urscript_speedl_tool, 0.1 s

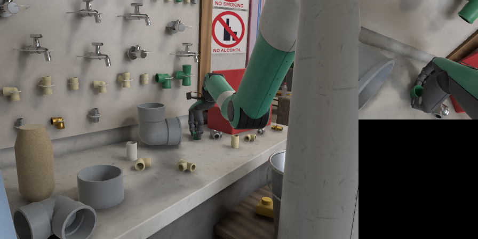R 80 402 1385, 0 100 0, -28 0 96, 31, tips 22 28 153, 30 82 155, 6 78 155. Camera 428, 0 24 97, 100 -1 0

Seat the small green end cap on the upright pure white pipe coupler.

speedl(in_tool([0.000, 0.000, 0.000, 0.00, 0.00, 0.00]), a=5)
rq_move(224)
set_thumb([0.000, 0.000, 0.000])
set_index([0.000, 0.000, 0.000])
set_middle([0.000, 0.000, 0.000])
